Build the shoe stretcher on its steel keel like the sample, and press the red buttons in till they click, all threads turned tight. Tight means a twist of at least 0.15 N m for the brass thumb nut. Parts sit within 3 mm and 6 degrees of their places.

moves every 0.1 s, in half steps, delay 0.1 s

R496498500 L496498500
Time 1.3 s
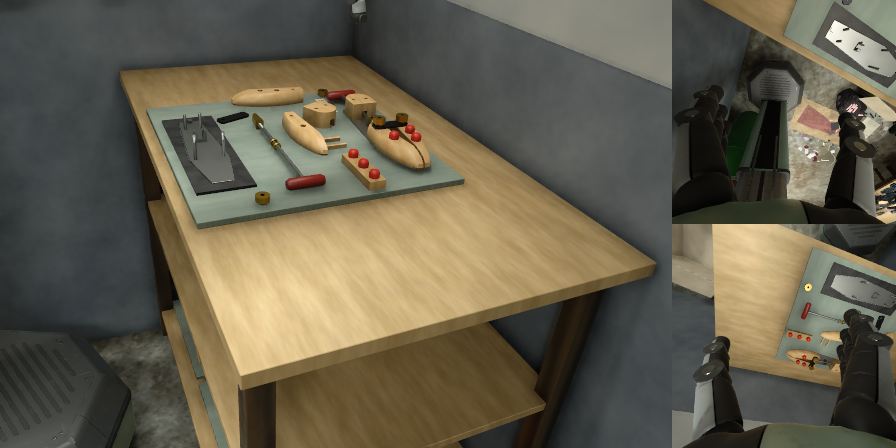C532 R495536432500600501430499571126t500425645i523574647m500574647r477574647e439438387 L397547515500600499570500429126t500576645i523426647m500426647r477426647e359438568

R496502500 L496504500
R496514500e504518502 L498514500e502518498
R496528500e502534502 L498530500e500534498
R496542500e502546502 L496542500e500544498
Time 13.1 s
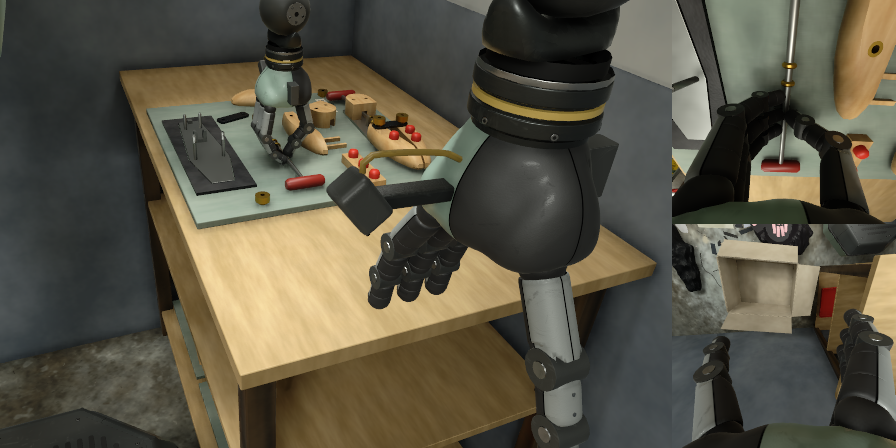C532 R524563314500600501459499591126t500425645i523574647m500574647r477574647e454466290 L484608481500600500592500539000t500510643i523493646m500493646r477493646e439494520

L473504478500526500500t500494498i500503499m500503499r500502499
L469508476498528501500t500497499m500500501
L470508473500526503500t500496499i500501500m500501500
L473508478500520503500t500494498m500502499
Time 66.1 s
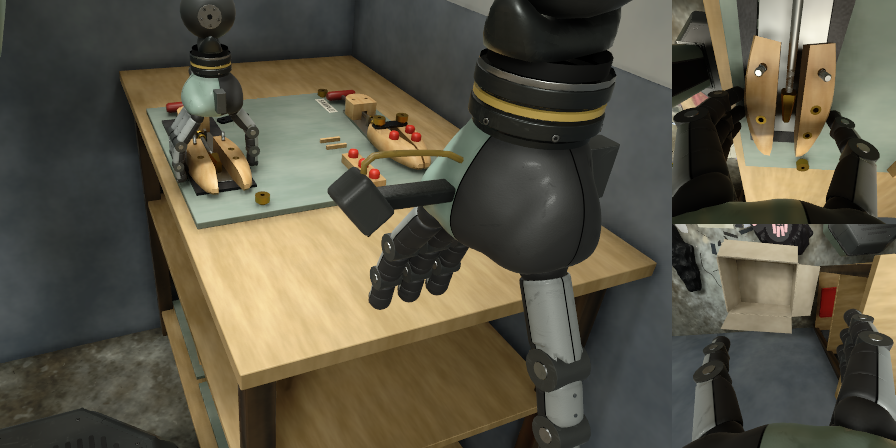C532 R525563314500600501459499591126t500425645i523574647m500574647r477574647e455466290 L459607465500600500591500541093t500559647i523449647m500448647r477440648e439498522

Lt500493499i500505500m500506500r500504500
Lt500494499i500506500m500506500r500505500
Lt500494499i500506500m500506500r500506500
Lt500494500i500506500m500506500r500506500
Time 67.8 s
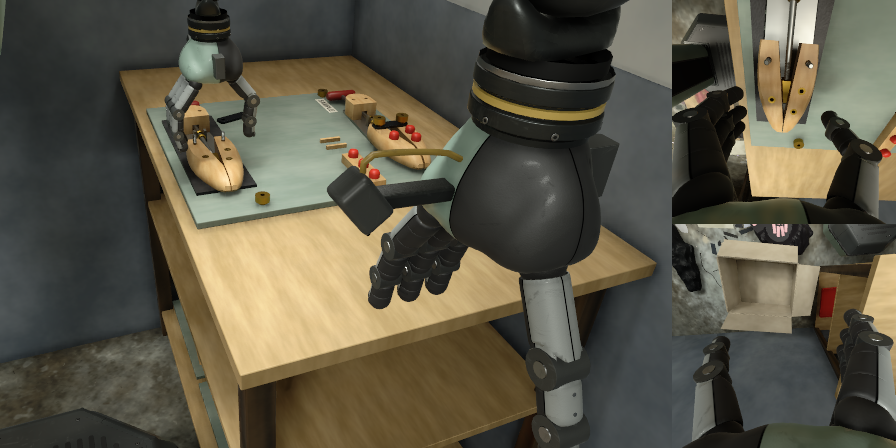C532 R524563314500600501459500591126t500425645i523574647m500574647r477574647e454466290 L459593465500600500591500541090t500555646i523446647m500447647r477444647e436488523

L499494496r500501500
hold
hold
hold
Lt500503500i500495500m500498500r500496500
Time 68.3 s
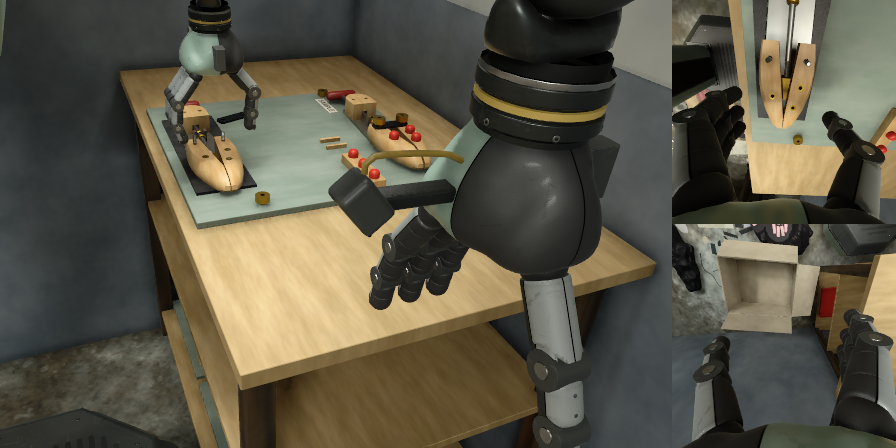C532 R525563314500600501459499591126t500425645i523574647m500574647r477574647e455466290 L459591465500600500591500541093t500556645i523446647m500445647r477445647e435486522

Lt500508502i500484498m500493501r500487498
Lt500513502i500471494m500486501r500467492
Lt500516500i500461485m500484500r500463487
Lt500512499i500473487m500489499r500469485
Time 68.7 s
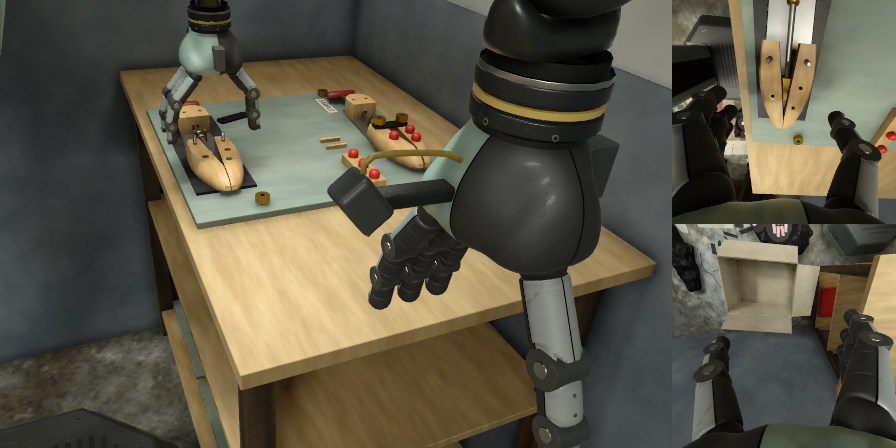C532 R525563314500600501459499591126t500425645i523574647m500574647r477574647e455466290 L459592465500600500591500541114t500566646i523423644m500434648r477421643e435486522

Li500485490r500483489
Li500493494r500492494
Li500494496
Lm500501500
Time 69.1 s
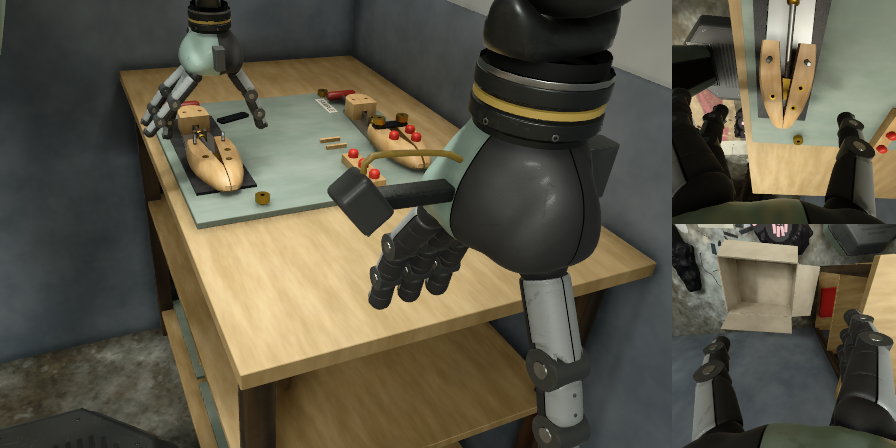C532 R525563314500600501459499591126t500425645i523574647m500574647r477574647e455466290 L459592465500600500591500541126t500575645i523400631m500427647r477398630e435486522

L499488498500498500500t500496500m500504500
L498472501500496500500t500493500m500507500
L498478523499476498500t500490500m500509500
L497498549499452498500t500490499m500510499
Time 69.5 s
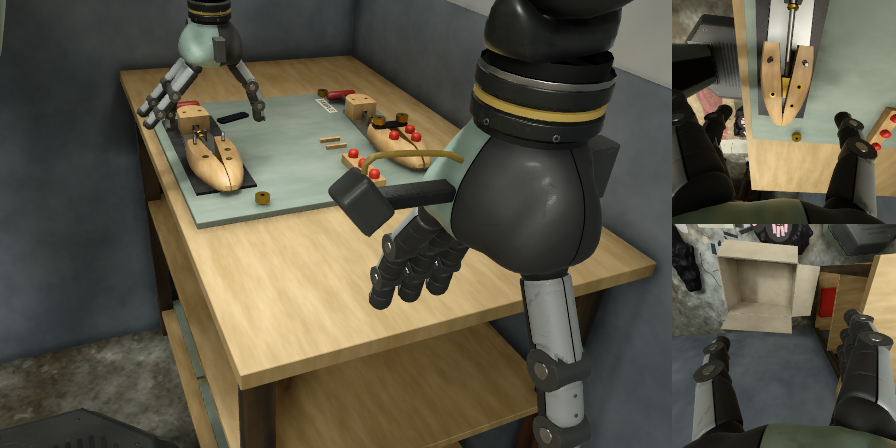C532 R525563314500600501459499591126t500425645i523574647m500574647r477574647e455466290 L459588466500600500590500544119t500570646i523397629m500433647r477398630e434484523

L495514575499430498500t500491499m500510499
L494522589499416498500t500493500m500510500e423528570
L492524596499410498500t500494500m500510500e418526564
L494522595499412498500t500494499m500511500
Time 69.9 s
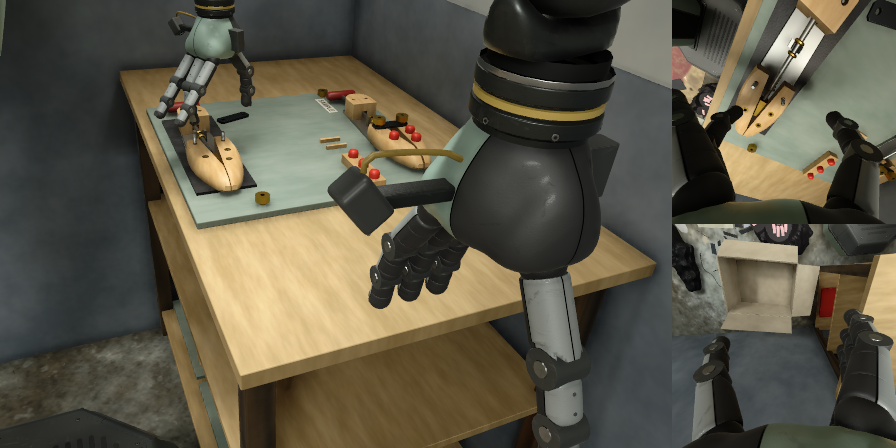C532 R525563314500600501459499591126t500425645i523574647m500574647r477574647e455466290 L458591484501600498553501585097t500560645i523397629m500446646r477398630e422487535

L494522595497410500500t500493499m500512496
L494524595497410500500t500492500m500512492
L494524592497410500500t500492500m500511488
L494524595497410500500t500491498m500510488e432528529
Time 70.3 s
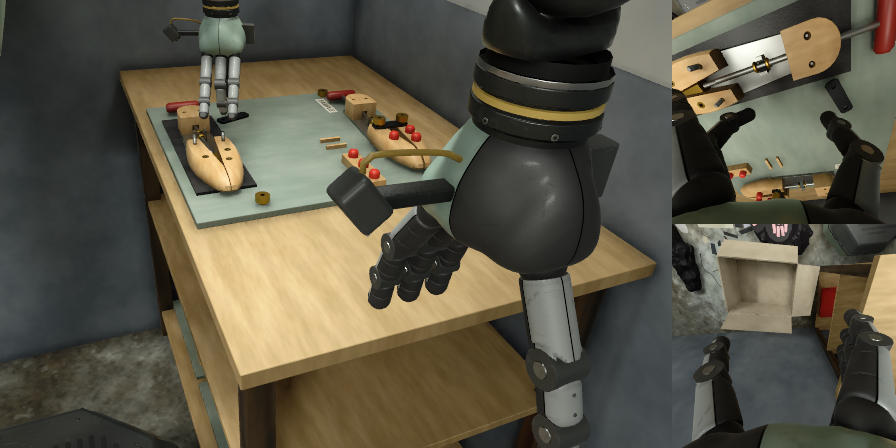C532 R524563314500600501459499591126t500425645i523574647m500574647r477574647e454466290 L457596505503600497487504599073t500552645i523397629m500462641r477398630e405493546

L495522583497422500500t500491495m500504494e452522517
L496522569497432500500t500491491m500503496e464522513
L498522547497452500500t500491489
L498524525498472501500t500490488m500502499
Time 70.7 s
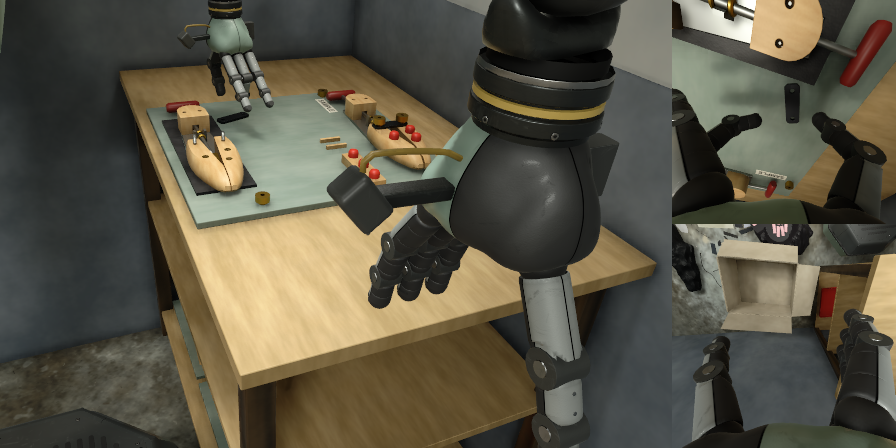C532 R524563314500600501459499591126t500425645i523574647m500574647r477574647e455466290 L457601523505600495436507576054t500540639i523397629m500469631r477398630e392498551

L498516510500488500500t500493495m500502499
Lt500500504i500502501m500506499r500501501
L499500496t500504504i500500499m500501500r500499499
Lt500500497i500499499m500499500
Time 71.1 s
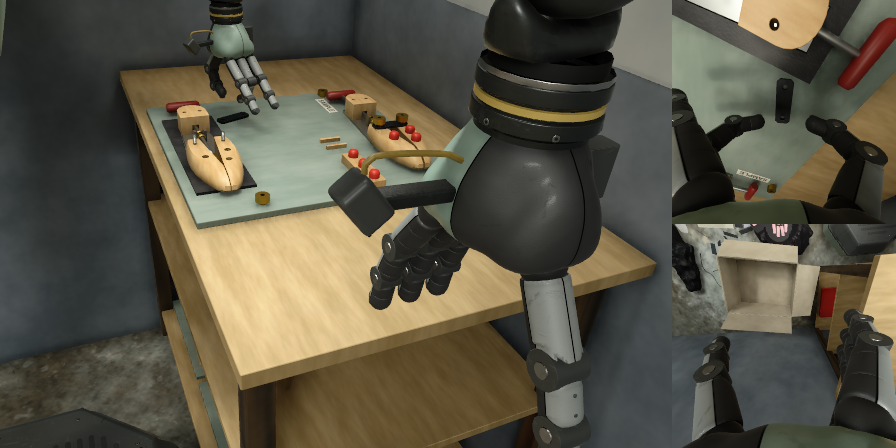C532 R525563314500600501459499591126t500425645i523574647m500574647r477574647e455466290 L456604526505600495429507570043t500534633i523399631m500473630r477399630e390500551

Lt500500498m500499500r500499499
Lt500497498i500502502m500504499r500501500
L499506496t500498498i500500501m500502501r500499499
L499520493t500496498m500504501
L501534492
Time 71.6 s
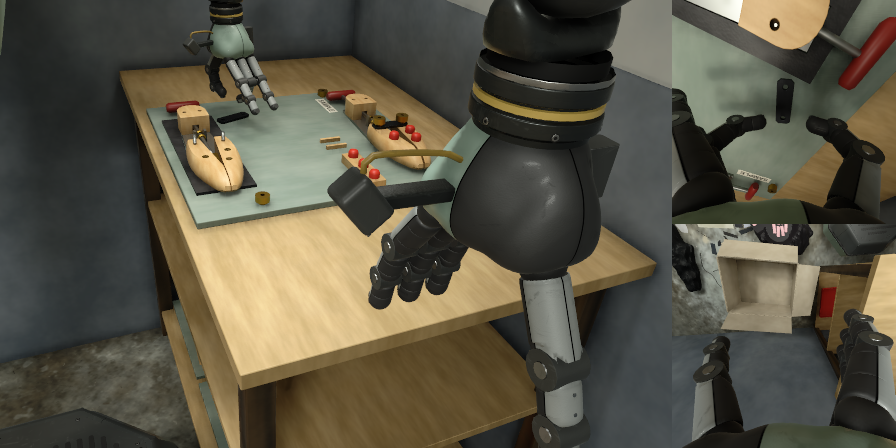C532 R525563314500600501459499591126t500425645i523574647m500574647r477574647e455466290 L457604526505600495430507571041t500533631i523398630m500474630r477401632e390500551

L499538493m500502500r500497497
L499536496500498500500t500495499
L497526497t500498499m500502499
L497516497m500501500
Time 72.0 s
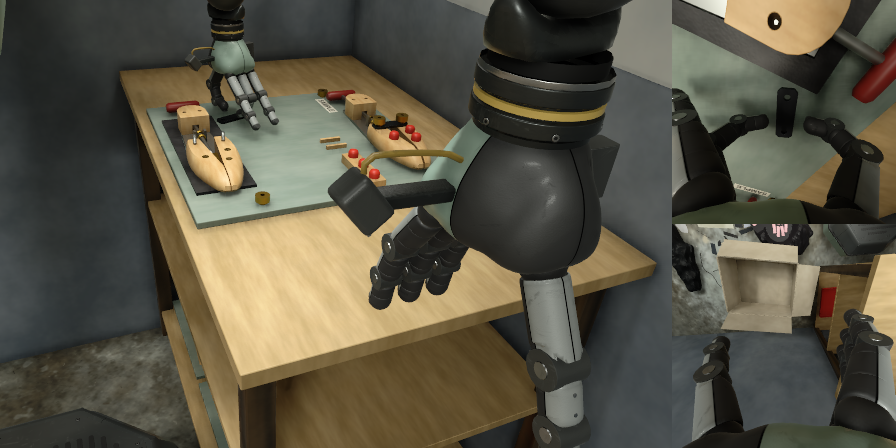C532 R525563314500600501459499591126t500425645i523574647m500574647r477574647e455466290 L457612525505600495429507570036t500530629i523398630m500476631r477400632e393504551

Lt500497500
Lt500499500m500502499
Lt500496499i500501501m500506497r500499499
Lt500498500i500499499m500499500r500496496
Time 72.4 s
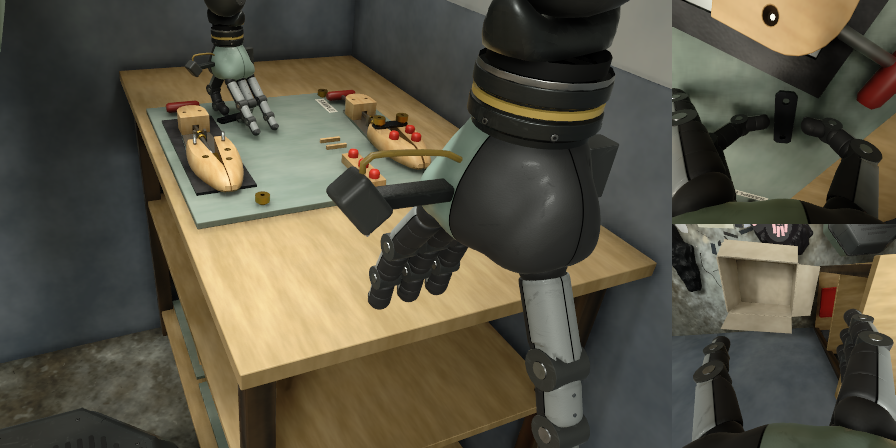C532 R524563314500600501459499591126t500425645i523574647m500574647r477574647e455466290 L457613525505600495429507570032t500527628i523399630m500477630r477401632e393505551

Lt500498501m500501501r500496496
L500504494t500496501m500503501
Lt500495501m500504501
Lm500504501
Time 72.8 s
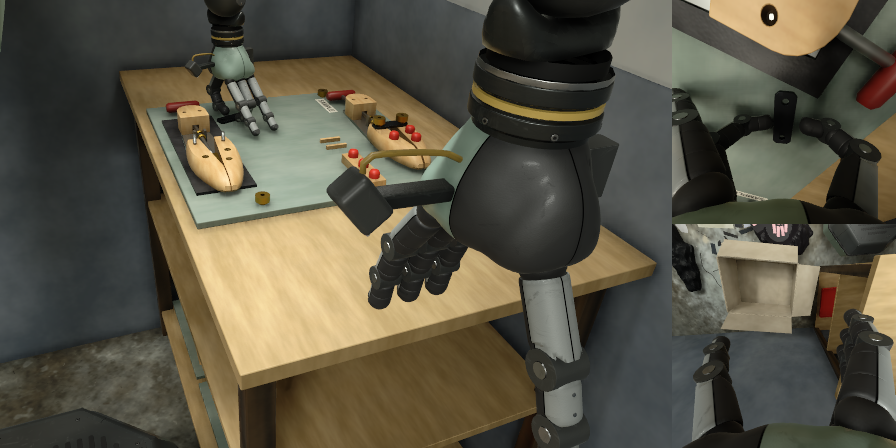C532 R524563314500600501459499591126t500425645i523574647m500574647r477574647e455466290 L457614525505600495429506570027t500525628i523399631m500481630r477402633e393505551

L500502494t500495501m500505501
Lm500500499
Lt500496500m500499499
Lt500496500
Lt500495500
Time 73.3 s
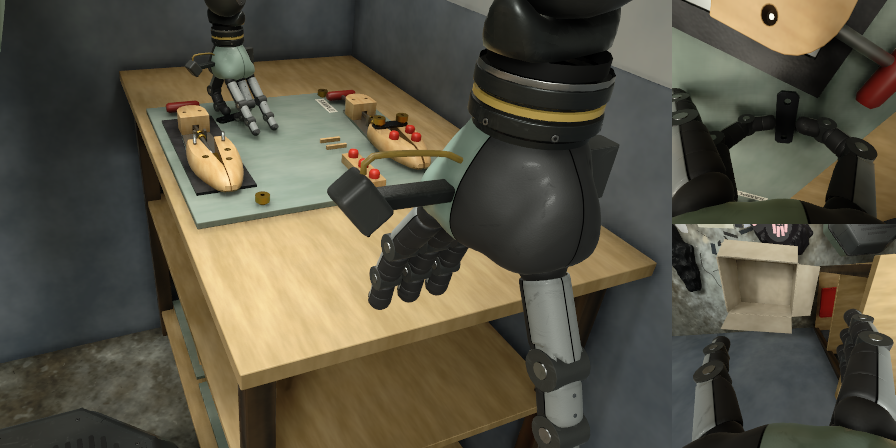C532 R524563314500600501459499591126t500425645i523574647m500574647r477574647e455466290 L457613525505600495429507570021t500521629i523399631m500483630r477402633e393505551

hold
Lt500499500m500501500r500496496
Lt500499499i500500499m500504498r500498498
Lt500498499i500503502m500505498r500501500
Li500504504r500502502
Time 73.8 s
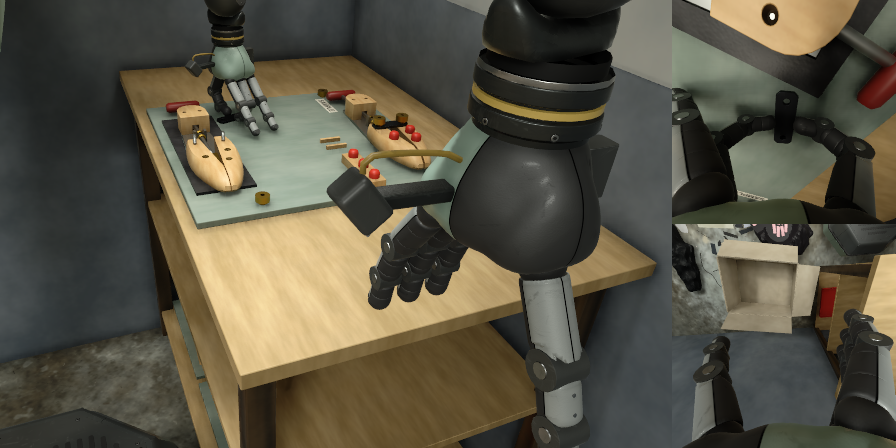C532 R524563314500600501459499591126t500425645i523574647m500574647r477574647e455466290 L457614525505600495429507570018t500519628i523401632m500484630r477403634e393505551

L498502494i500503502r500502501
Lt500497499i500502501r500501501
Li500503502
L499500496i500506504m500504499
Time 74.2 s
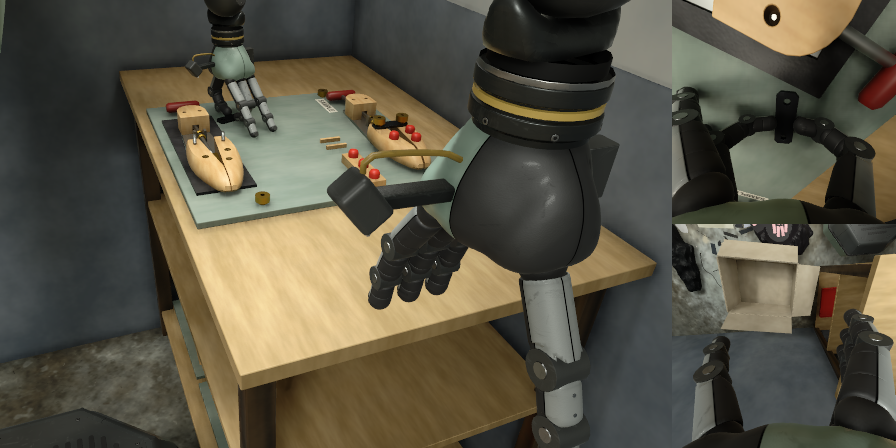C532 R524563314500600501459499591126t500425645i523574647m500574647r477574647e455466290 L457613525505600495429507570017t500519628i523406636m500485629r477407637e393505551

L497498497i500506504r500501500
L497492497
L497474497
L498454488500502500500t500496499i500504503m500505498r500505503e503480497
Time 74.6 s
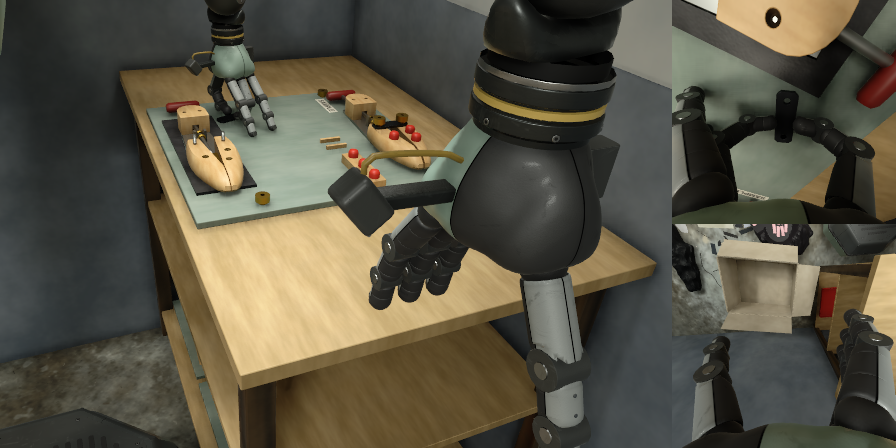C532 R525563314500600501459499591126t500425645i523574647m500574647r477574647e455466290 L457612525505600495429507570016t500519628i523411639m500485630r477408637e393505551

L500440466500508500500i500505503r500507504e507472496
L499440438501514502500e525474492
L499456409501520502500t500496498i500502501m500506497r500507504e542484488
L501472387500524500500i500502501r500507504e560488481
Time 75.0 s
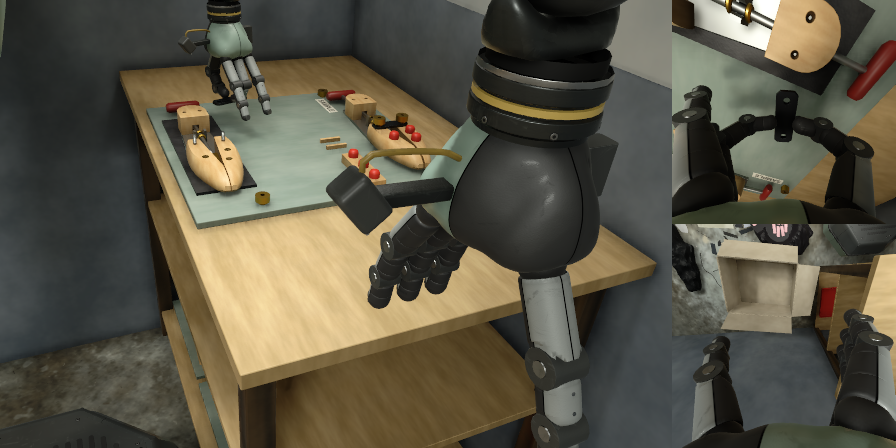C532 R524562314500600501459500591126t500425645i523574647m500574647r477574647e454466290 L457600516505600495434507575016t500518629i523416643m500485630r477414641e393499550

L497484379500526500500e567492477
L500482382500526500500i500503501r500505502e573490469
L498484386498526501500
L498490399497522500500i500503501
